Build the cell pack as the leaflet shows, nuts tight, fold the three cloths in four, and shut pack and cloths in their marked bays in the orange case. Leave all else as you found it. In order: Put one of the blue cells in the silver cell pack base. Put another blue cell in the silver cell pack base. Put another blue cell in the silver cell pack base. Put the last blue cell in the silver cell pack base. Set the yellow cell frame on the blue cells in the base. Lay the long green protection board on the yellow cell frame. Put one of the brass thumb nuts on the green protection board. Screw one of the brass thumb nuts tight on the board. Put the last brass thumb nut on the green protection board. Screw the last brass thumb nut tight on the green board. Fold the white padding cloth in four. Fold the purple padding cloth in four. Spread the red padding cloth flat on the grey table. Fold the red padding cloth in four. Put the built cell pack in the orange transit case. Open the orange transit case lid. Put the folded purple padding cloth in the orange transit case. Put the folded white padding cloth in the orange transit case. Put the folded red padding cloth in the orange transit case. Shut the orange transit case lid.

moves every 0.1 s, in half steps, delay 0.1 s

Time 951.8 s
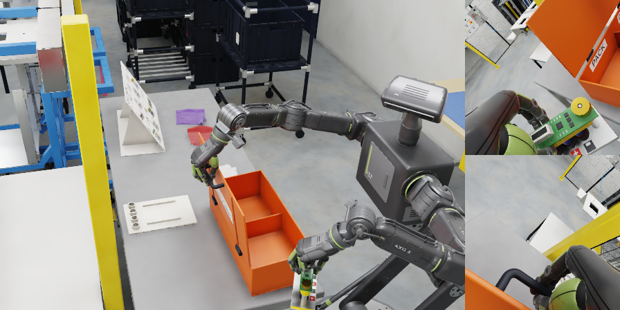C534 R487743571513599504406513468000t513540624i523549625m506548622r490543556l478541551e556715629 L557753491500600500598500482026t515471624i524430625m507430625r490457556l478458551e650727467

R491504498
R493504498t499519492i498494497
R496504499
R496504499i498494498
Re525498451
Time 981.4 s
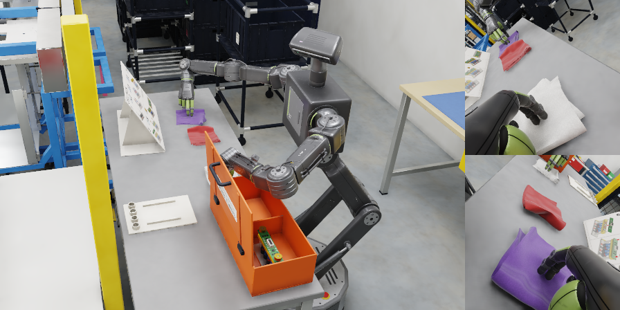C534 R456815814500600495504495400058t515510624i524583625m506583625r490540566l479539560e509753799 L502813669499600505522505403057t515489624i524417625m506417625r490460566l479461559e547749582

L501506498
hold
Rt500501500 L502504499
R503502497
hold
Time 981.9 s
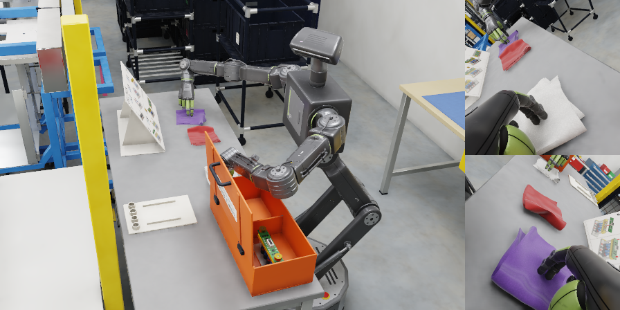C534 R455815814500600496504496400058t515510624i524583625m506583625r490540566l479539560e509752799 L502813669499600504522504403057t515489624i524417625m506417625r490460566l479461559e547750582

Rm500500501
R504502499498500501500 Lt499501500
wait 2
Rt501499500i500502500m500502500 Lt499502500i500498500m500498500
R503504497502500499500m500503500 L502504499498500499500t499503500
Rt501501500i500499500m500501500 L502506499t499501500i500501500m500501500
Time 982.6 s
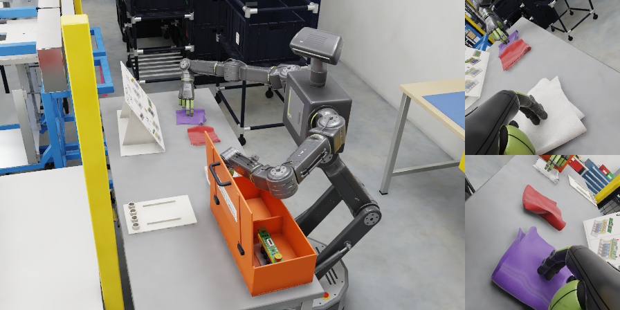C534 R456815814500600495504495400058t515510624i524583625m506583626r490540566l479539560e508752799 L502813669499600504522504403058t515490624i524417625m506417625r490460566l479461559e547750582

Rt500501500i500499500
Rt500504500i500498500m500499500 Lt500497500m500501500
Rt500511500i500495500m500495500r500500498l500500499 Lt500489500i500504500m500504500r500500498l500499499
Rt501519499i499491500m500491499r500500497l500500497 Lt501481498i499508500m500508499r500500497l501500497
Rt501524497i499489499m500489498 Lt501476496i499511499m500510498r500500497l501500497
Rt501515498m500492499r500500497l501500497 Lt501483497i499509499m500509499r500500497l501499497
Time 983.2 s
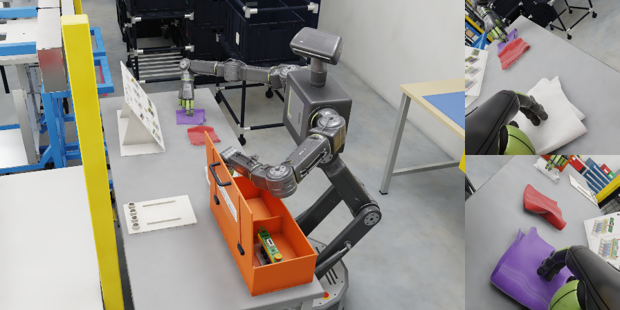C534 R455815814500600496504496400048t515517624i523580625m506579625r490540564l479540558e508752799 L502814669499600503522503402048t515483624i523420625m506420625r490460565l479461558e546749583

Rt499488501i501503500m500504501r500500502l500500502 L503506497t499512501i501498500m500497501r500500502l500500502
Ri501506501m500508502r500500502l500500502 Lt499517503i501495501m500494502r500500502l500500502
Ri501507501m500509502r500501503 Lt499516502i501494501m500493502l500501502
Rt500490501m500506502r500500502l500500501 Lt500509501i501495501m500495501r500500502l500500502
Rt500492500 Lt500508501m500496501r500500501
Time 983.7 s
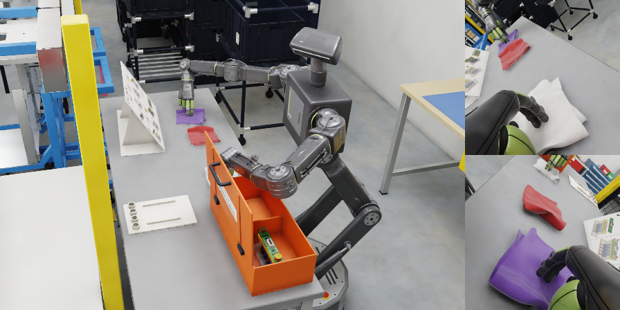C534 R456815814500600495504495400046t515519624i524579625m506579625r490540565l479539558e508753799 L502814669499600504522504403044t515481624i524422625m506422625r490460565l479461558e546750582

Rt500493500 Lt500507501
Rt500494500l500500501 L503506497
Rt500503500i500499500m500499500 L503506497t500498500i500501500m500501500
Rt500512499i499495500m500495499r499501498l500500499 Lt500489499i499505499m500505499r500500498l500500498
Rt501520497i499491499m500491498r500500497l501500497 Lt501481497i499509499m499509498r500500497
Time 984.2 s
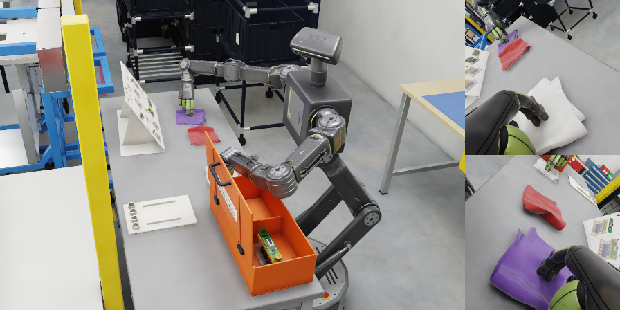C534 R455815814500600495504495400052t515513624i524581625m506580625r491540566l479539560e508753799 L502814669499600503522503403050t515485624i524420626m507420625r490460566l479461560e546749582

Rt502524496i499490499m500490498r500500497 Lt501477495i499511498m499510497r500500497l501500497
R504504499t501517496i500490498m500491498r500500497l501501497 Lt501483496i499510499m500509498r500500497l501499497
Rt500508499i500493499m500494499r500500497 Lt500494499m500505500r500500497
Rt500500501i500495500m500497500r500500497l500500498 Lt500502502i500504500r500500497l501499498
R502504501t499495502i500499501m500499501r500500497l500500498 Lt499505502m500500501r500500497l500500498
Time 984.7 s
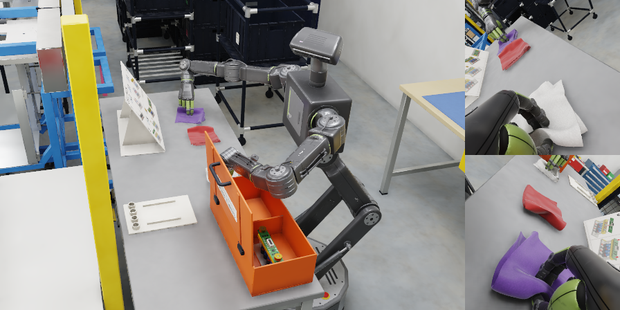C534 R456815814500600495504495400016t516537621i523569624m506568623r490540561l479540555e509753799 L502814669499600504522504403016t516463621i523430624m506432623r490460561l479460555e546750582

Rt499494502l500500498 L503506497t500505502m500500501l500500498
Rr500501498l500501498 Lt500504501r500499498
Rt500496501m500500501 Lt500503501i501501501m500499501r500498500l500499500
Rt500497501m500501501r499501501l500500501 Lt500503501r500499501l500500501
Rt500497501i500500501 Lt500503501i500500501m500498501
